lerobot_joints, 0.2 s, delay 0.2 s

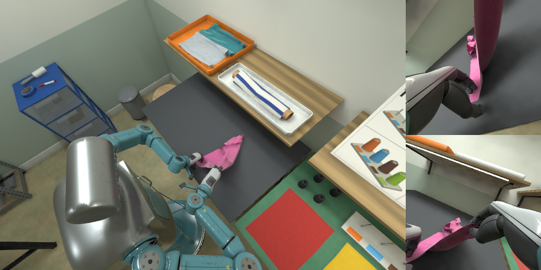R joints 70 43 -97 138 -9 -75 110, 436 -49 170, 38 42 -82, 91 0 42, 0, tips 14 51 120, 22 53 124, 4 58 126. L joints 48 27 -80 117 8 -100 95, 405 90 18, -2 -1 -100, -96 -28 2, 41, tips 15 -19 124, 21 -75 125, 4 -75 126. Torso joints 301. Base. Camera 299 -342 1073, 20 47 -86, 80 -59 -13
{"right_j1.pos": 69.8, "right_j2.pos": 42.8, "right_j3.pos": -97.0, "right_j4.pos": 137.6, "right_j5.pos": -8.9, "right_j6.pos": -75.5, "right_j7.pos": 110.1, "right_grip.pos": 0, "right_thumb_x.pos": 13.5, "right_thumb_y.pos": 50.8, "right_thumb_z.pos": 119.7, "right_index_x.pos": 22.4, "right_index_y.pos": 53.3, "right_index_z.pos": 124.5, "right_middle_x.pos": 4.0, "right_middle_y.pos": 57.8, "right_middle_z.pos": 125.8, "left_j1.pos": 47.8, "left_j2.pos": 27.0, "left_j3.pos": -80.5, "left_j4.pos": 116.8, "left_j5.pos": 8.2, "left_j6.pos": -100.2, "left_j7.pos": 94.8, "left_grip.pos": 42, "left_thumb_x.pos": 15.0, "left_thumb_y.pos": -19.2, "left_thumb_z.pos": 124.2, "left_index_x.pos": 21.2, "left_index_y.pos": -74.6, "left_index_z.pos": 125.4, "left_middle_x.pos": 3.7, "left_middle_y.pos": -74.8, "left_middle_z.pos": 125.5, "t1.pos": 301.2, "forward.pos": 0.0, "left.pos": 0.0, "turn_left.pos": 0.0}

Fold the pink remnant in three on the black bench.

{"right_j1.pos": 69.8, "right_j2.pos": 42.7, "right_j3.pos": -97.0, "right_j4.pos": 137.6, "right_j5.pos": -8.7, "right_j6.pos": -75.5, "right_j7.pos": 110.1, "right_grip.pos": 0, "right_thumb_x.pos": 18.8, "right_thumb_y.pos": 70.4, "right_thumb_z.pos": 108.9, "right_index_x.pos": 19.4, "right_index_y.pos": 35.4, "right_index_z.pos": 115.5, "right_middle_x.pos": 4.8, "right_middle_y.pos": 45.9, "right_middle_z.pos": 119.6, "left_j1.pos": 47.4, "left_j2.pos": 26.9, "left_j3.pos": -80.7, "left_j4.pos": 116.0, "left_j5.pos": 7.8, "left_j6.pos": -99.5, "left_j7.pos": 94.9, "left_grip.pos": 42, "left_thumb_x.pos": 14.8, "left_thumb_y.pos": -19.2, "left_thumb_z.pos": 124.1, "left_index_x.pos": 21.2, "left_index_y.pos": -74.7, "left_index_z.pos": 125.4, "left_middle_x.pos": 3.7, "left_middle_y.pos": -74.9, "left_middle_z.pos": 125.5, "t1.pos": 301.2, "forward.pos": 0.0, "left.pos": -0.1, "turn_left.pos": 0.0}
